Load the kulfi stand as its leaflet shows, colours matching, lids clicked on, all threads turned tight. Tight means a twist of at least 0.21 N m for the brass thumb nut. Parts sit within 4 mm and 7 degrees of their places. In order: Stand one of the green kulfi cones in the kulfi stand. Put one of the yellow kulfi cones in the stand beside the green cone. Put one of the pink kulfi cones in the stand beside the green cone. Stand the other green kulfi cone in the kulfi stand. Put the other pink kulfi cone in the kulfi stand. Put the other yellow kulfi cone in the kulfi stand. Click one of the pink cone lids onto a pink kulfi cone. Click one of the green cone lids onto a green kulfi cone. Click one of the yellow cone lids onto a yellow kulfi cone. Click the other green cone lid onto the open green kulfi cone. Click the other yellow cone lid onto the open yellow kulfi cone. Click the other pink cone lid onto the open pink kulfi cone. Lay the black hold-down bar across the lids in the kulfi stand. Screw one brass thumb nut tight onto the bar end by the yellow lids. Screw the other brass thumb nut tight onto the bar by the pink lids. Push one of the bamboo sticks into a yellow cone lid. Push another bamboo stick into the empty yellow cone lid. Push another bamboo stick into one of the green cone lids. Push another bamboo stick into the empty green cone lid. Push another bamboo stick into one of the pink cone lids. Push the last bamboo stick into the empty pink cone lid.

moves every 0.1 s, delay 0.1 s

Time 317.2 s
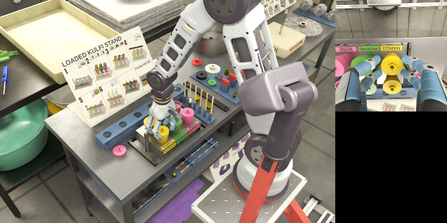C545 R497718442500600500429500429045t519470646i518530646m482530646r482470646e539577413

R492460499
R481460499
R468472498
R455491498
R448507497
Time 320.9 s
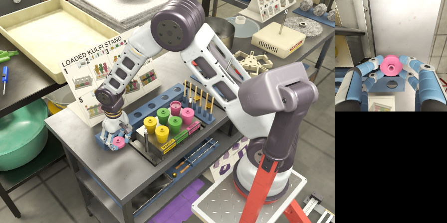C545 R455729440500600500429500429032t519477646i518525646m482525646r482476646e511594416

R530460521
R539472527
R545481532
R546484532
R547485533
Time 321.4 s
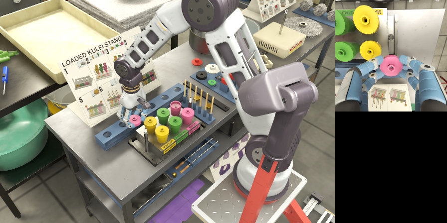C545 R475714454500600500429500429032t519477646i518525646m482525646r482476646e529583419

R547485533
R547485533
R546486533
R545486532
R542488529
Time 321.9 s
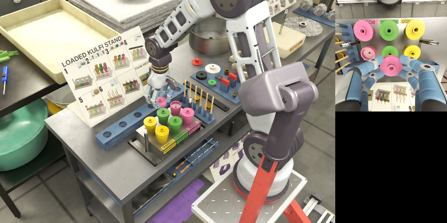C545 R499706472500600500429500429032t519477646i518525646m482525646r482476646e544578422

R533496522
R522506516
R511514509
R504517503
R500512500
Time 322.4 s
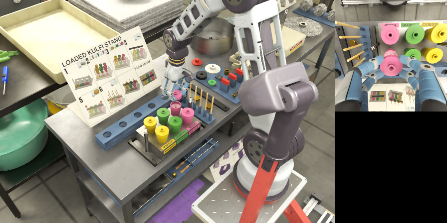C545 R509709479500600500429500429032t519477646i518525646m482525646r482476646e547579427

hold
hold
hold
R501510499
R502519499
R502521500
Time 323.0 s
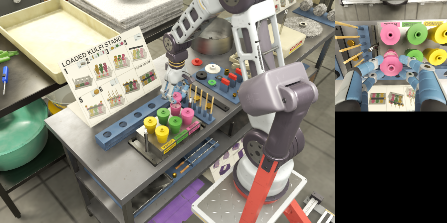C545 R509712479500600500429500429032t519477646i518525646m482525646r482476646e546579428

R501516500
R500512500
R500509500
R500508500
R500510500
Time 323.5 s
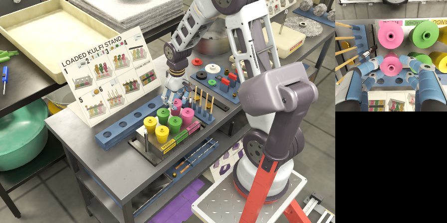C545 R510720479500600500429500429032t519477646i518525646m482525646r482476646e543583433

R500512500
R500516499
R500516499
R501512499t499512496i500484495m500484495r500516495
R501502499t499504499i500494499m500495499r500506499
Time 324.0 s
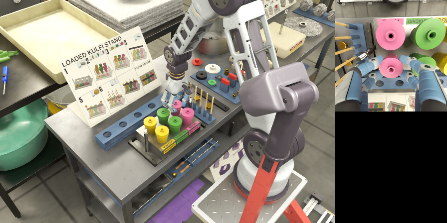C545 R510723479500600500429500429031t519477646i518524645m482524645r482476645e542584435

R501496499t500499500i500500501m500500501r500500501
R500495499i500500501m500500501
R500496500t500499500i500500499m500501500r500499500
R500497500i500500499
Rt500497500i500502499m500502499r500498499
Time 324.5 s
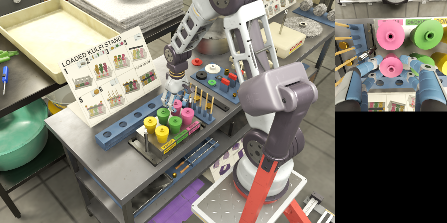C545 R510722479500600500429500429036t520474646i518527647m482527647r482474647e543583434

R500499500t499496499i500504499m500504499r500496499
hold
Rt500498500i500502500m500502500r500498500
hold
R500495500t500499501i500500501m500500501
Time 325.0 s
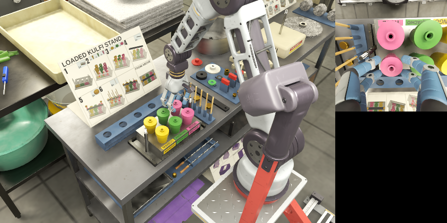C545 R510721479500600500429500429044t519470646i518531646m482531646r482470646e543583434

R500486500i500500501r500499501
R502473502
R507463506
R517463514t500503500i500497500m500497500r500503500
R529474523t500505500i500495500m500495500r500505500
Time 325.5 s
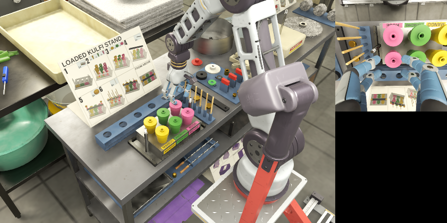C545 R512709481500600500429500429045t519469647i518531646m482530646r482469647e547579428

R539486531500501500500r500505500
R544495535t500501500i500499500m500499500r500502500
R546501536t500504499i500494499m500494499r500506499
R545506536t500501500i500499500m500499500r500501500
R544513535t500503499i500496499m500496499r500505499
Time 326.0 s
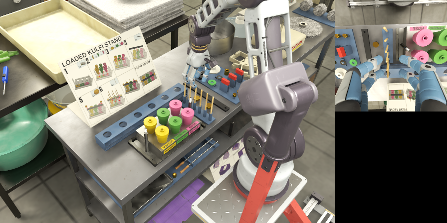C545 R535705499500600500429500430032t519476646i518524646m482524646r482476646e559579434

R542521533500501500500t500508498i500489497m500489497r500512497
R537531529t500501500i500498500m500498500r500502500
R530541523t500498501i500503501m500503501r500497501
R522548517r500493502
R514550511501501499500
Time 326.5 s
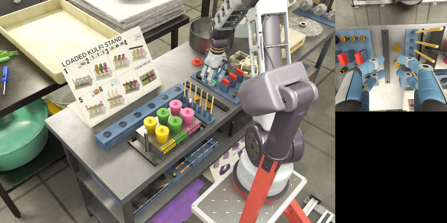C545 R552722513499600499428499430030t519477646i518523646m482523646r482478646e564590452

R507543506
R503532503
R502518500
R500508500
hold
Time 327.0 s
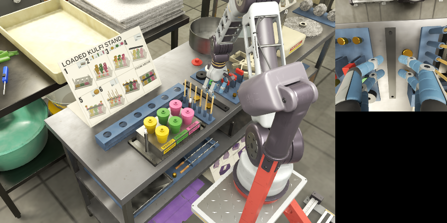C545 R554737515500600500428500431032t519476646i518524646m482524646r482476647e564598461

hold
hold
R495506505
R491513510
R491520511500499500500
R493521507t500501500i500499500m500499500r500502500
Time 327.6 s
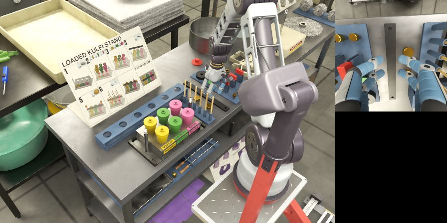C545 R552740518500600500428500431032t519476646i518524646m482524646r482476647e562602465

R496520504t500505500i500496500m500496500r500505500
R498516501
R500510500t500505500i500496500m500496500r500505500
Rt499500500i500500501m500500501r500501500
Rt500504498i500494498m500493498r500506498
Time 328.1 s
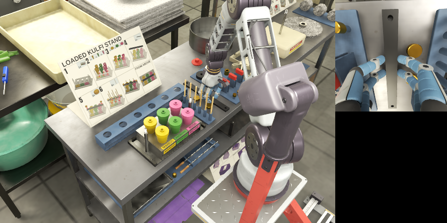C545 R550747519500600500428500430024t519480646i518521646m482521646r482480646e561606469

Rt500508497i500487496m500487496r500512496
Rt500512496i500483494m500483494r500517494
hold
R500501500
R500493500500502500500
R500482500500504500500
R500465500500510500500
R500452500500516500500
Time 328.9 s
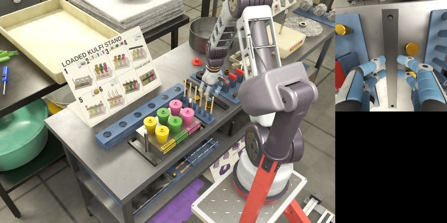C545 R550740519500600500423500436023t519481646i518520646m482520646r482481646e561602465

R499444499500520500500
R497443497499521500500
R491445492499521500500
R484450485500522500500
R474460474500522500500
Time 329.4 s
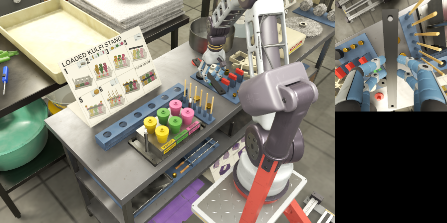C545 R548715517500600500406500465023t519481646i518520646m482520646r482481646e563589451

R467472466499521500500
R462485462499521500500
R460494460499521500500
R459498459499521501500
R459499459500522501500
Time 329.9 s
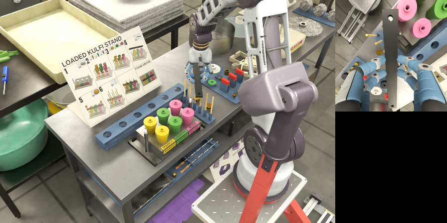C545 R528704496500600500400500506023t519481646i518520646m482520646r482481646e556579432

R459500459500522500500
R459500459499522500500
R460500459499521501500
R460499459500521501500
R459499459500521500500
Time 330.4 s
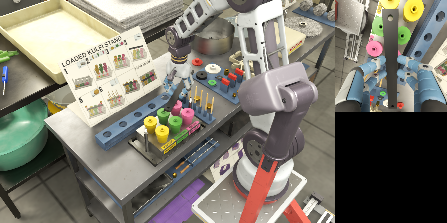C545 R507704474500600501410500544023t519481646i518520646m482520646r482481646e549576421

R460500461499521500500
R466501466499518501500
R475502474499515501500
R485507485500511500500
R493512494500507500500
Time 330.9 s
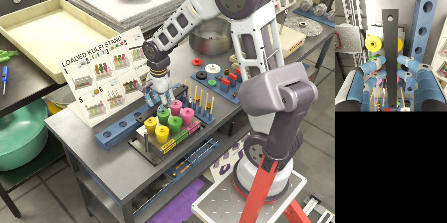C545 R492705458500600500427500569023t519481646i518520646m482520646r482481646e543576416

R498509499
R500503500499501501500
hold
R500500500500500500500
hold
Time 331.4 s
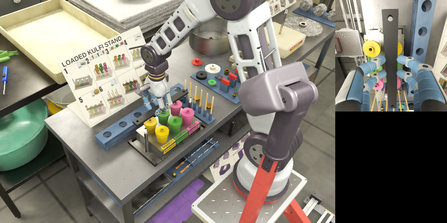C545 R492708458500600500429500571023t519481646i518520646m482520646r482481646e541577417

hold
R506501499
R512502497
R516503496
R515504496
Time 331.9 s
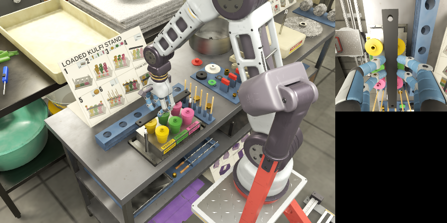C545 R495709457500600500429500571023t519481646i518520646m482520646r482481646e542576416

R512504497
R507504498
R503504500
R501505500
R500505500
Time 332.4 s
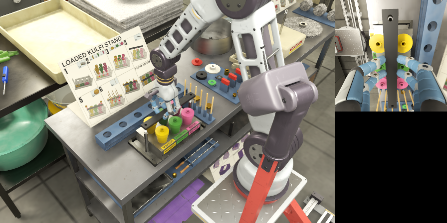C545 R499711456500600500429500571023t519481646i518520646m482520646r482481646e544576417

R500505500
R500507500i499484495m499484494r499515495
R500510500
R500513500
R501511500t500508497i499488496m499488496r499511496
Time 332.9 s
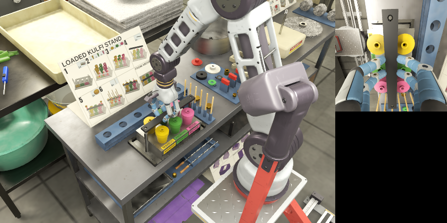C545 R499716456500600500429500571023t519481646i518520646m482520646r482481646e541578419

R501508500t500503499i500496499m500496499r500504499
R500505500t500499500i500501500m500501500r500499500
hold
R500501501t500499500i500501500m500501500r500499500
Rt500499500r500499500
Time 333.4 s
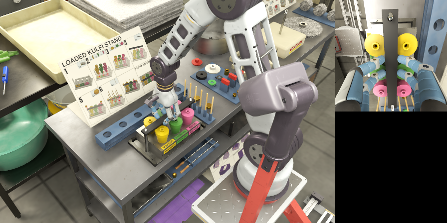C545 R499718456500600500429500571026t519479646i518522646m482522646r482479646e540579420

Rt500498500i500502500m500503500r500498500
R500499500t500498500r500498500
R500491500m500503500r500498500
R501481500500499500500r500498500
R504477503500493500500t500497500i500502500m500502500r500496500
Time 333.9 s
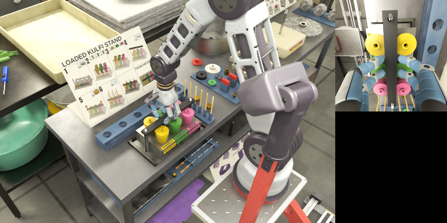C545 R499714456500600500429500570031t519477646i518524646m482524646r482477646e542577418

R509480509500486500500
R521485519500478500500t500497500i500502500
R533489528500472500500
R541491534500468500500
R543491537500466500500
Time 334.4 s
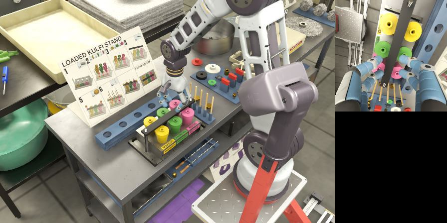C545 R509707465500600500409500542036t519474646i518526646m482526646r482474646e549575417

R544490538501464500500
R545490539501464499500
R545490538501464499500
R545491539501464499500
R545496539501463500500
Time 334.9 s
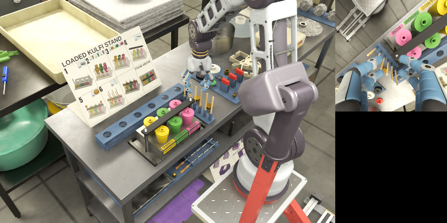C545 R534701487499600500404499473036t519474646i518526646m482526646r482474646e561574424

R544505538500464499500
R538521533500464499500
R530536526501464499500
R519549516501464500500
R509556507501464500500
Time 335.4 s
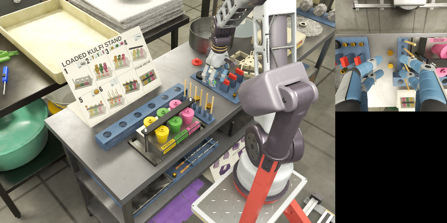C545 R552714503500600499440499420036t519474646i518526646m482526646r482474646e565582441

R503557502501466500500
R500553500501469499500
R500540500501476500500
R499527499501483500500
R501513499501492500500
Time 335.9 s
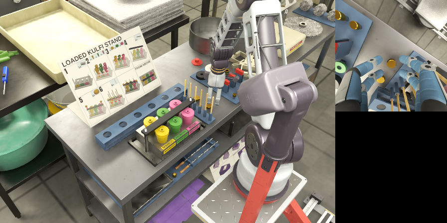C545 R552736504500600499482499402036t519474646i518526646m482526646r482474646e562593455

hold
R500500500500500500500
hold
R500501500
R500507500
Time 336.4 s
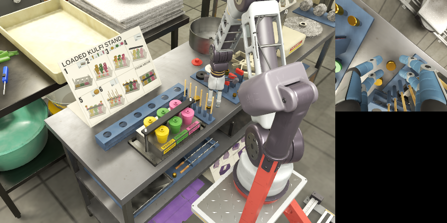C545 R552739503500600500487500401036t519474646i518526646m482526646r482474646e562595458

R500515501
R500518501
R500517500t500501500i500499500r500501500
R500512500t500505500i500495500m500496500r500505500
R500506500
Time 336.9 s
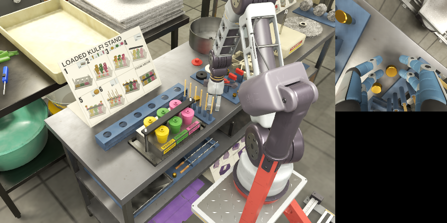C545 R552746504500600500487500401035t519474646i518526646m482526646r482474646e561599462

R500502500t500505500i500495500r500505500
Rt500503500i500497500m500496500r500504500
Rt500502499i500496499r500504499
Rt500506498i500490497m500491498r500510497
Rt500511496i500484494m500484494r500517494
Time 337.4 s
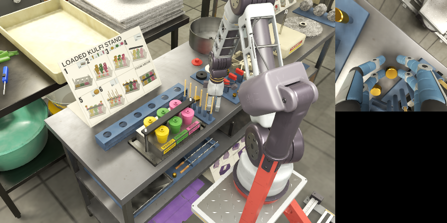C545 R552747504500600500487500401020t519481646i518517645m482521646r482480646e561600463

Rt500511496i500485494m500482493r500518493
Rt500495502i500507503m500499501r500500501
Rr500499501
R500495500
R500486500500499500500m500498500
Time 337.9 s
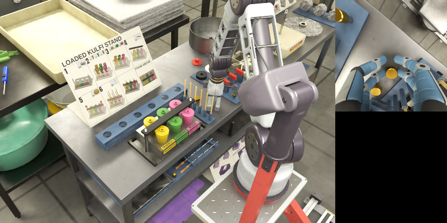C545 R552747504500600500487500401018t519482646i518516646m482521647r482479647e561600463

R500473500500496500500m500497499
R500459500500492500500r500502499
R499449500500490500500m500497499
R498444499500489500500m500497499
R494445495500488500500r500503499
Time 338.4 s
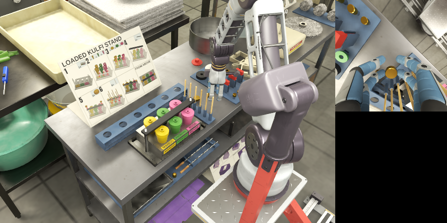C545 R552725503500600500500500400022t519480646i518519647m482521647r482479647e564587448

R488447489500488500500m500496499
R478454482499489499500
R468464474499489499500r500504499
R462477467499488500500
R459488464500488501500
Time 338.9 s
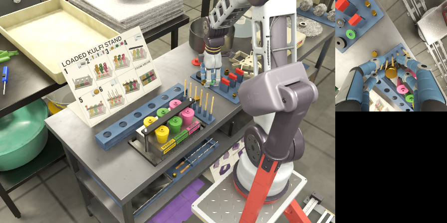C545 R540704492501600500521500402022t519480646i518519647m482520647r482479647e562576428

R458495463500488501500m500496499
R457498463499488501500r500505499
R458499462499488501500
R457500462499488501500
R457499462499488500500r500505499
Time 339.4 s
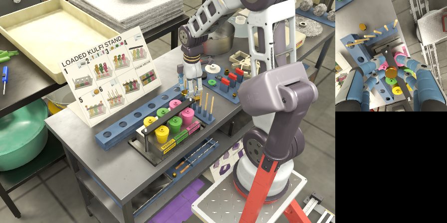C545 R518702472500600501542500409022t519480646i518519647m482520647r482479647e555573417

R456499462499489500500
R457498462500489501500m500495498
R457499462500488501500r500506498
R457499462499488501500
R457499463499489500500
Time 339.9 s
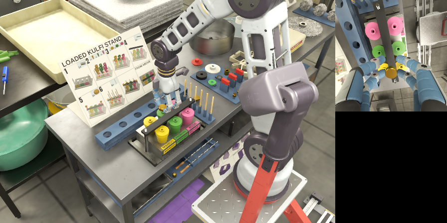C545 R496702452501600501560500420022t519480646i518519647m482520647r482480647e548573410

R461499466499490501500
R467501473499491501500
R478505482499493501500r500506498
R489511491500496500500m500494498
R497510497500498501500
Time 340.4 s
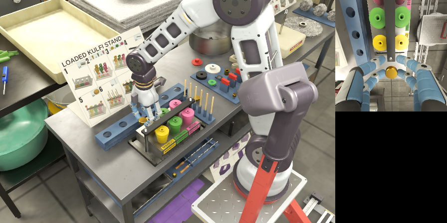C545 R482704440501600500571500430022t519480646i518519647m482520647r482480647e540575407

R499506499
R500501500m500493499
hold
hold
Rm500493498
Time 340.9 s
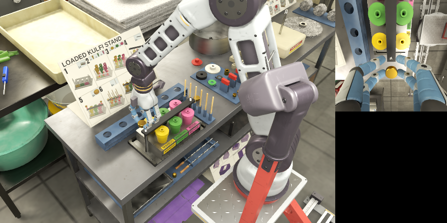C545 R482705440500600500572500430022t519480646i518519647m482520647r482480647e539575408

R501501501
R505505505
R509509509
R508512508r500507498
R504513504m500493497
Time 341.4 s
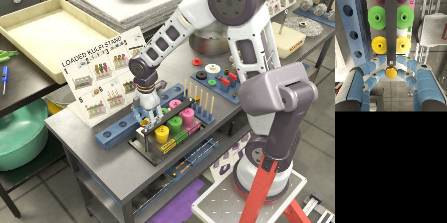C545 R484708442500600500572500430022t519480646i518519647m482520647r482480647e539576410

R501511501
R501509501
R500509501
R500511500m500493498
Rm500492498
